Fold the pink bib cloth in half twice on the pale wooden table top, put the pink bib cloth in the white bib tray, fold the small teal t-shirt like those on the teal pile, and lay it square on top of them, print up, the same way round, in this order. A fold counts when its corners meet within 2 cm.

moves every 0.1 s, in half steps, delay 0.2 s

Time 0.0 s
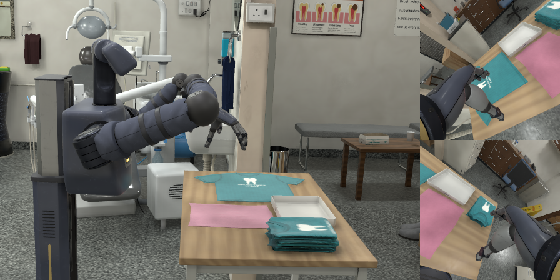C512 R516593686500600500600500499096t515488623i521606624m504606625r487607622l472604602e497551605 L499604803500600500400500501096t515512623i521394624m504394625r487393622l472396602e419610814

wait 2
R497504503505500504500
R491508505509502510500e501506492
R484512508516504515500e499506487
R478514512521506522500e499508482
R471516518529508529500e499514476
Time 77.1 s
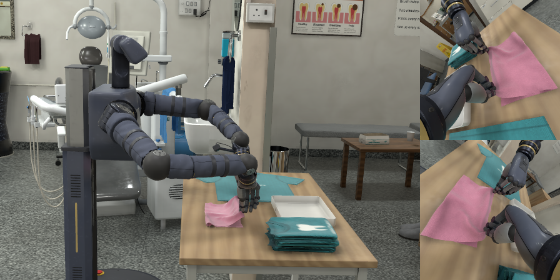C512 R535659716500600500516500599000t514546623i522550626m505549625r487547621l472549610e463605660 L536658760500600500481500598000t515457624i522447626m507454624r488453622l473451609e501590854

hold
hold
L500500500
hold
R497496501 L497498501
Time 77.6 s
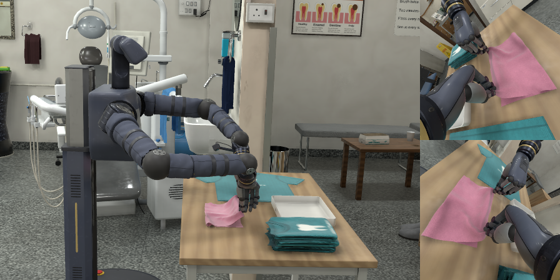C512 R535658716500600500516500599000t514546623i522550626m505549625r487547621l472549610e463605660 L536658760500600500481500598000t515457624i522447626m507454624r488453622l473451609e501590854

R496490500 L496492500
R492484499 L491484501
R487478499 L485478500
R481472499 L480474501
R478468502 L477470499
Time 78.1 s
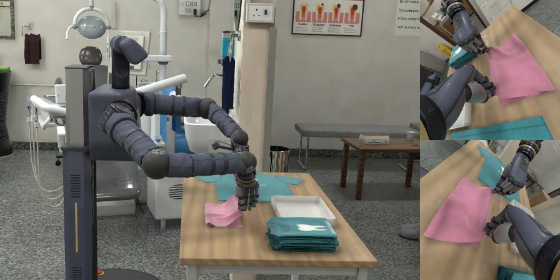C512 R534656716500600500516500599000t514546623i522550626m505549625r487547621l472549610e462604659 L535656760500600500481500598000t515457624i522447626m507454624r488453622l473451609e501588855

R476468501 L474468500
R474470500 L472468499
R473470498 L472472499
R472472499 L470474501
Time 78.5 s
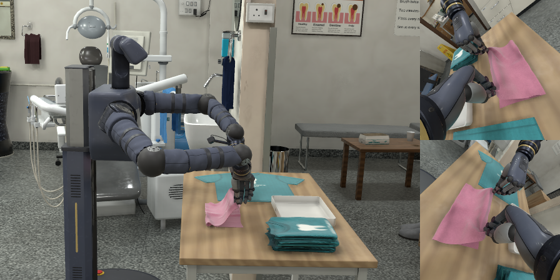C512 R529649716500600500516500599000t514546623i522550626m505549625r487547621l472549610e458601656 L530649760500600500481500598000t515457624i522447626m507454624r488453622l473451609e501583857

R470474499 L468474500e497472507
R468474500 L468472500e497472507
R466474499 L466472499e496472505
R466476499 L464474498
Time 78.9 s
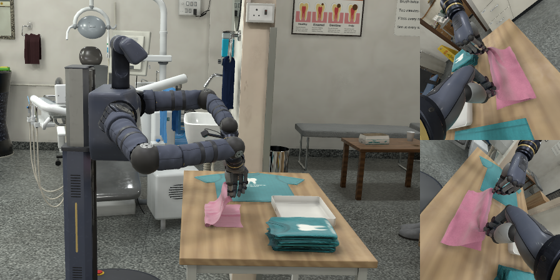C512 R523643716500600500516500599000t514546623i522550626m505549625r487547621l472549610e453597653 L523643760500600500481500598000t515457624i522447626m507454624r488453622l473451609e500577859

R463478500 L463480500
R463480500 L463482500
R463488500 L463488500
R464494498 L461494499502502501500
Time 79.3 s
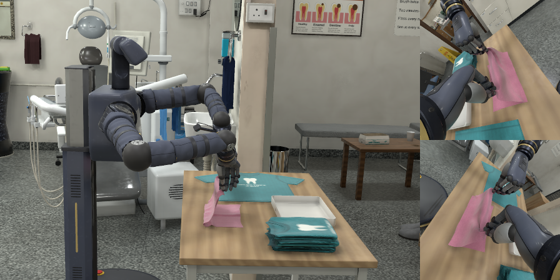C512 R515638716500600500516500599000t514546623i522550626m505549625r487547621l472549610e446595650 L515638760500600500481500598000t515457624i522447626m507454624r488453622l473451609e499572861

R464500498 L462498498
R462502498 L462502498
R462504498 L460504499e499488502
R461506499 L459506500e500490496
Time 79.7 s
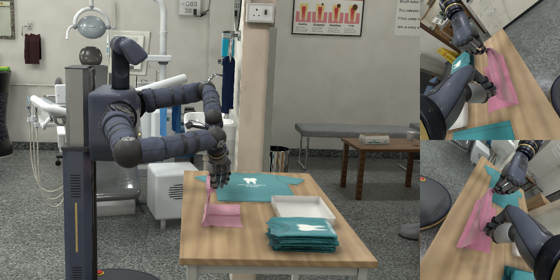C512 R507637715500600500516500599000t514546623i522550626m505549625r487547621l472549610e439592648 L507637759500600500482500598000t515457624i522447626m507454624r488453622l473451609e499570861

R463510500 L461510499e500494494
R466512499 L466512499
R473510498 L473510498
R481508499 L479508498
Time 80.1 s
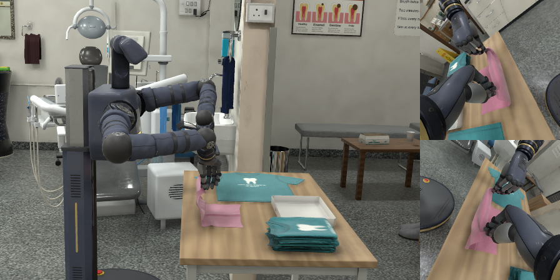C512 R498639715500600500516500599000t514546623i522550626m505549625r487547621l472549610e432588646 L498638759500600500482500598000t515457624i522447626m507454624r488453622l473451609e499568860

R487506499 L487506501
R496502500
hold
hold
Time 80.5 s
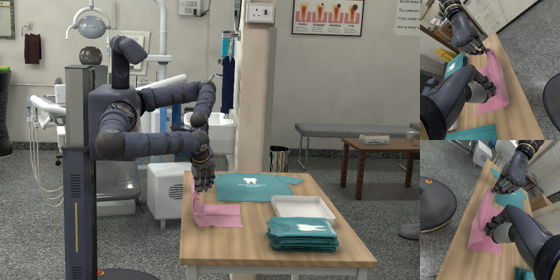C512 R495640715500600500516500599000t514546623i522550626m505549625r487547621l472549610e429587646 L494640759500600500482500598000t515457624i522447626m507454624r488453622l473451609e499569859

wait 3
R504502502 L504502500
R508502501 L509502499
R515504500 L515504500
R519506501 L521506502
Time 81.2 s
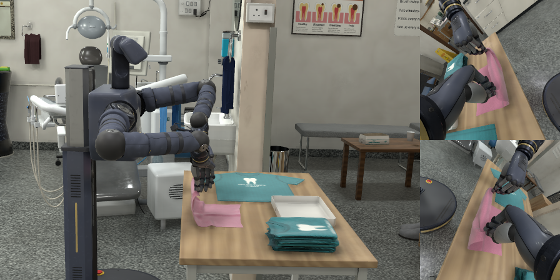C512 R495640715500600500516500599000t514546623i522550626m505549625r487547621l472549610e430587646 L495640759500600500482500598000t515457624i522447626m507454624r488453622l473451609e499569859

R521508502 L525508502
R523508501 L528508501498500499500
R526510500 L528510501
R526510500 L530510501
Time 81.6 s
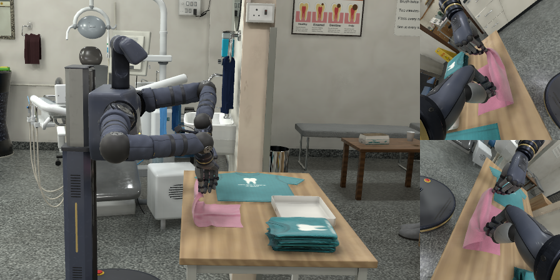C512 R500642715500600500516500599000t514546623i522550626m505549625r487547621l472549610e435590646 L500642759500600500482500598000t515457624i522447626m507454624r488453622l473451609e499571860

R525512502 L528512501e502504496
R525512502 L527512502
R525512502 L527512502
R523512501 L526512500
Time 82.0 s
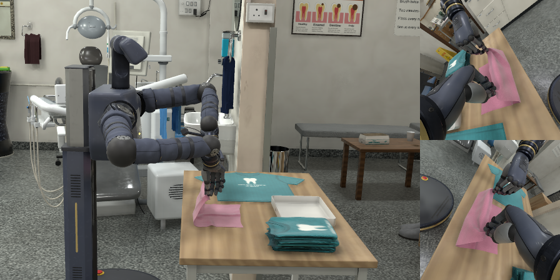C512 R505644715500600500516500599000t514546623i522550626m505549625r487547621l472549610e440593648 L506644759500600500482500598000t515457624i522447626m507454624r488453622l473451609e499573859

R523512501 L526512500
R524512499e519502506 L526514500
R525514502e521502506 L525514502
R525514502e520510508 L525514502
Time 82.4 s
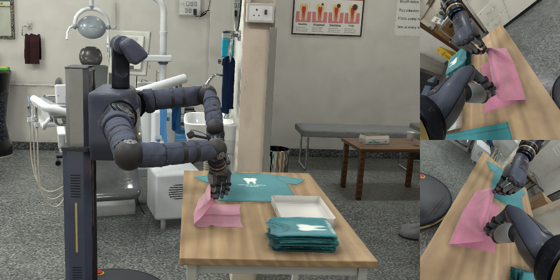C512 R511647715500600500516500599000t514546623i522550626m505549625r487547621l472549610e444595649 L512647759500600500482500598000t515457624i522447626m507454624r488453622l473451609e500576859

R523516501 L525516502
R523516501 L525516502
R523516501 L525516502
R523516501 L526516500
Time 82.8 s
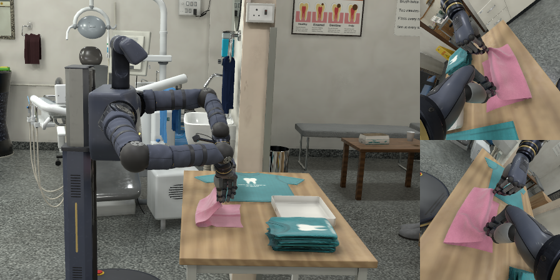C512 R516650715500600500516500599000t514546623i522550626m505549625r487547621l472549610e449598651 L517651759500600500482500598000t515457624i522447626m507454624r488453622l473451609e500580858

R523518501 L524516499
R523518501 L523518501
R523518501 L523518501
R523518501 L523516501
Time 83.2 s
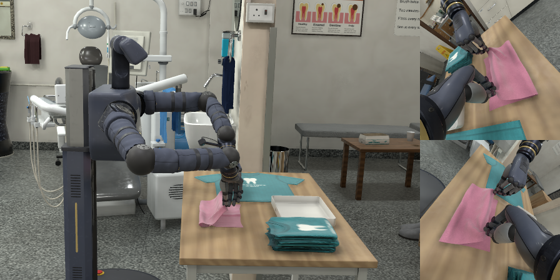C512 R522654716500600500516500599000t514546623i522550626m505549625r487547621l472549610e453601654 L523654759500600500482500598000t515457624i522447626m507454624r488453622l473451609e501584857

R522518500 L523518501
R522518500 L523520501e502512490
R522518500 L522520500
R523518501 L523518501
